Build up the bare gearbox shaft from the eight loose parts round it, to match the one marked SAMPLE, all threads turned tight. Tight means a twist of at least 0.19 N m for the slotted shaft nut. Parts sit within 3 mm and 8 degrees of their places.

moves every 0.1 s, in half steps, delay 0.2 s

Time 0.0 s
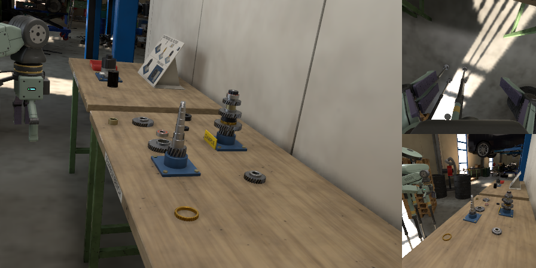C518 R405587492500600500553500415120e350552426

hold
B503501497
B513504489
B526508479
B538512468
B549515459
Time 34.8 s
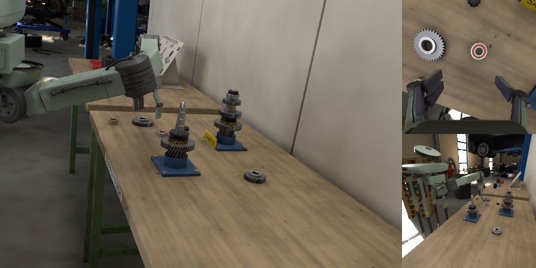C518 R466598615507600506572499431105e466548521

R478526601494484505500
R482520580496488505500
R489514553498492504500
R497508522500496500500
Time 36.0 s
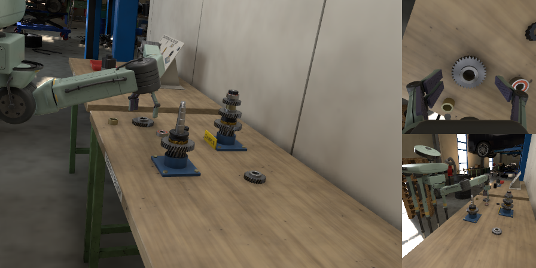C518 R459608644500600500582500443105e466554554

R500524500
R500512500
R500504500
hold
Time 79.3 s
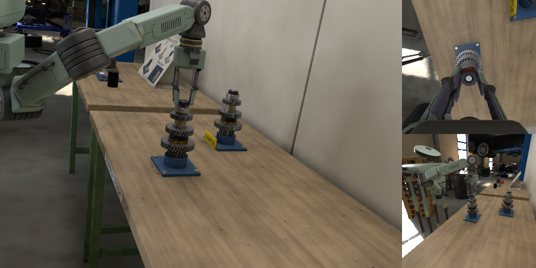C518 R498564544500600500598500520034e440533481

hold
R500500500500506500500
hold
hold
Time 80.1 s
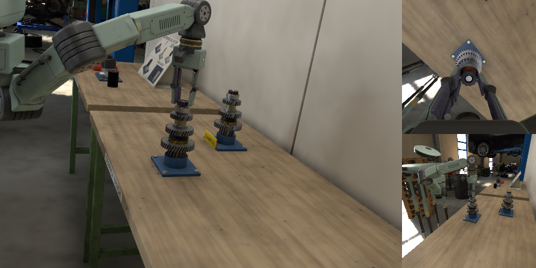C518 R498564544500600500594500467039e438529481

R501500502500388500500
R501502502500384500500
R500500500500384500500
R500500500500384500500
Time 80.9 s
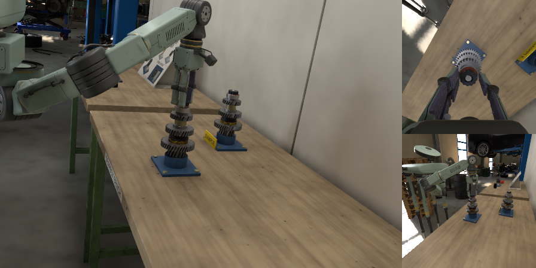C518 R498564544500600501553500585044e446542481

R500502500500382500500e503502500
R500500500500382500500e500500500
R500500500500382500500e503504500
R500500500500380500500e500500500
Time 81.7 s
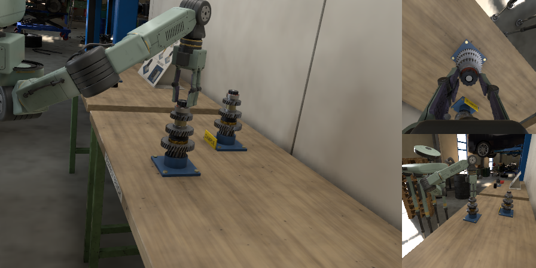C518 R498564544500600500407500536044e446541481

R500502500500384500500e502502499
R500498500500382500500e496494498
R500500500500382500500e500500500
R500500500500384500500e496494501
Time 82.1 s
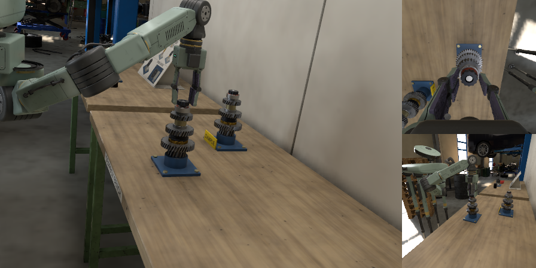C518 R498564544500600500411500454044e446541481

R500500500500380500500e500502500
R500500500500386500500e499500498
R500500500500404500500
R500500500500432500479
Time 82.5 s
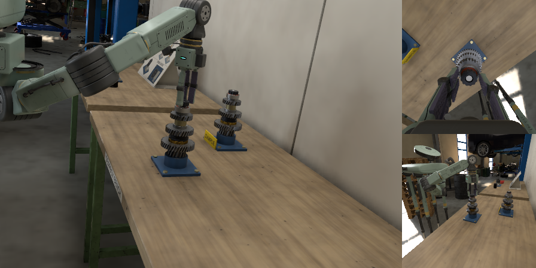C518 R498564544500600500475500403044e446541481

R500500500500462500500
R500500500500496500500
R500500500500548500500e486478498
R500500500500594500500
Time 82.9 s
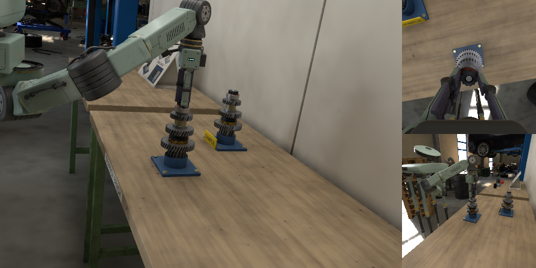C518 R498564544500600500516500401035e447543481

R500500500500618500500
R501500502500622500500
R501500502500624500500
R501500502500622500500e484478502
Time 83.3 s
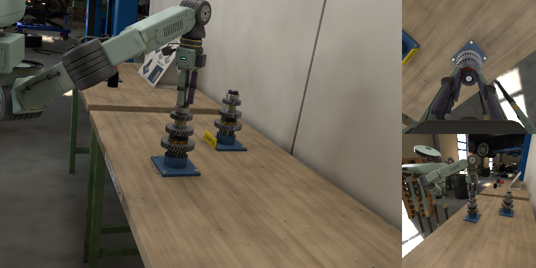C518 R498564544500600500453500412035e444538480

R501500502500622500500e498498501
R501500502500622500500e498498501
R501500502500624500500e503502500
R501500502500622500500e500498500
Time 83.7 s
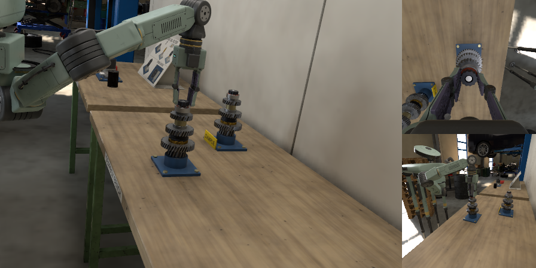C518 R498564544500600500402500478034e441533481

R501500502500624500500e500500500
R501500502500622500500e503506500
R501500502500622500500e501502502
R501500502500620500500e500500500
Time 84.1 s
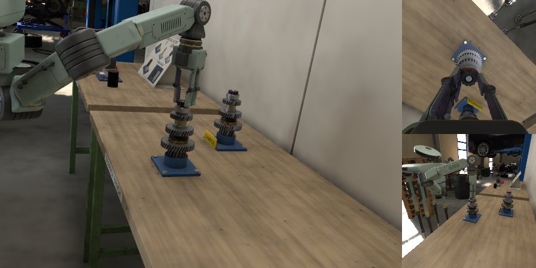C518 R498564544500600500421500561034e440532481

R501500502500624500500e500498500
R501500502500624500500e498496501
R500500500500622500500e500500500
R500500500500622500500e500502500
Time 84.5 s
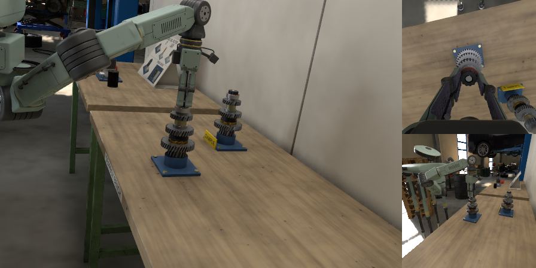C518 R498564544500600500483500599034e441533481

R500500500500622500500e502502499
R500500500500622500500e500502500
R500500500500622500500e497496500
R500500500500624500500e500500500
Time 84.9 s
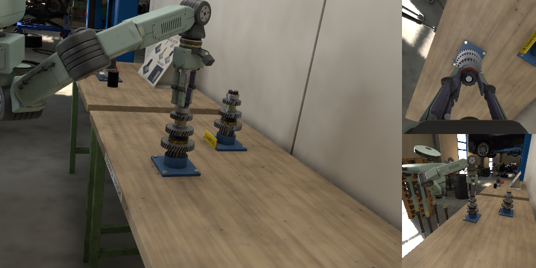C518 R498564544500600500572500570034e440533481

R500500500500622500500
R500500500500614500500e484476505
R500500500500574500500
R500500500500530500500
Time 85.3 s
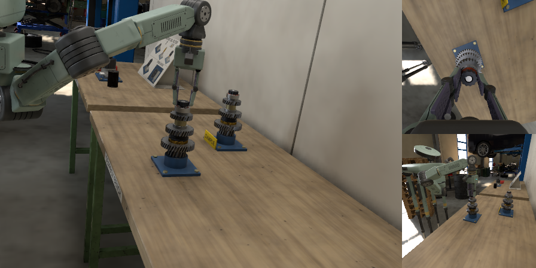C518 R498564544500600500600500491034e440532481

R500500500500506500500
hold
hold
R500500500500498500510
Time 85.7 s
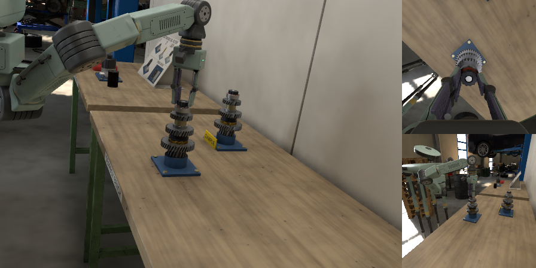C518 R498564544500600500595500468034e438529482

R500500500500490500509
R500500500500452500500
R500500500500412500500
R500500500500388500500
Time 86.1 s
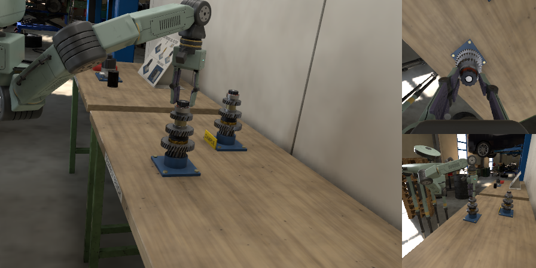C518 R498564544500600500596500473044e438529481

R500500500500386500500
R500502500500384500500e529544499
R500502500500382500500
R501502502500384500500e513520500
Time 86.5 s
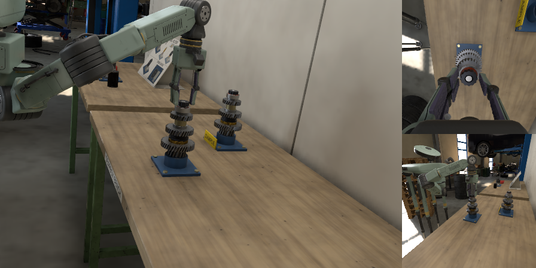C518 R498564544500600500587500549044e443536480

R500500500500382500500
R498498501500382500500e498496501
R500500500500382500500e497496500
R500500500500382500500e494492499
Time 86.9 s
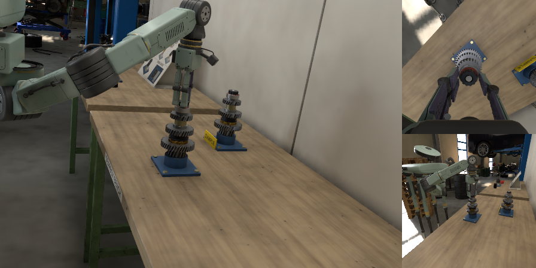C518 R498564544500600500523500597044e446542480

R500500500500382500500e500500500
R500500500500380500500e496498498
R500500500500382500500e502504499
R500500500500384500500e500502500
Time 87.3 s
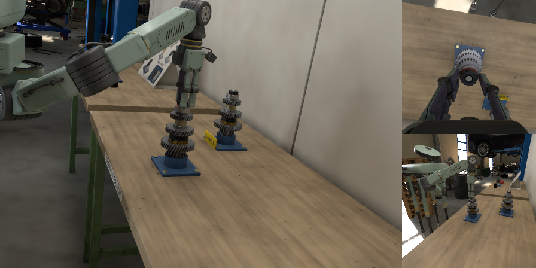C518 R498564544500600500444500583044e446541481

R500500500500384500500e503506500
R500500500500384500500e499500498
R500500500500384500500e496494498
R500500500500382500500e497498500
